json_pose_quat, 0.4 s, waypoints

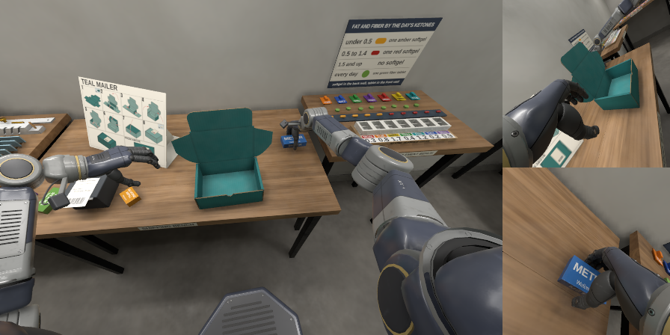R 737 -311 18, 0 0 -100, 100 -1 0, 78, tips 15 0 125, 21 93 125, 4 94 125, -12 94 122, -27 95 107. L 498 243 179, 21 -37 -91, -45 79 -42, 63, tips 15 -8 124, 21 -86 125, 4 -85 125, -12 -86 121, -27 -89 109. Base. Head -9 50. Camera 110 -12 621, 63 -10 -77, -16 -99 0
{"right": {"position": [0.737, -0.311, 0.018], "rotation": [0.002, -0.712, -0.703, 0.001], "gripper": 0.078, "thumb": [0.015, 0.000, 0.125], "index": [0.021, 0.093, 0.125], "middle": [0.004, 0.094, 0.125], "ring": [-0.012, 0.094, 0.122], "little": [-0.027, 0.095, 0.107]}, "left": {"position": [0.498, 0.243, 0.179], "rotation": [0.056, -0.249, 0.944, -0.208], "gripper": 0.063, "thumb": [0.015, -0.008, 0.124], "index": [0.021, -0.086, 0.125], "middle": [0.004, -0.085, 0.125], "ring": [-0.012, -0.086, 0.121], "little": [-0.027, -0.089, 0.109]}, "base": [0.000, 0.000, 0.000], "head": [-0.161, 0.876]}

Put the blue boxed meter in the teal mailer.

{"right": {"position": [0.737, -0.312, 0.019], "gripper": 0.077, "thumb": [0.015, 0.002, 0.125], "index": [0.021, 0.091, 0.125], "middle": [0.004, 0.091, 0.125], "ring": [-0.012, 0.091, 0.122], "little": [-0.027, 0.093, 0.108]}, "left": {"position": [0.498, 0.243, 0.178], "rotation": [0.055, -0.248, 0.945, -0.208], "gripper": 0.062, "middle": [0.004, -0.086, 0.125]}}
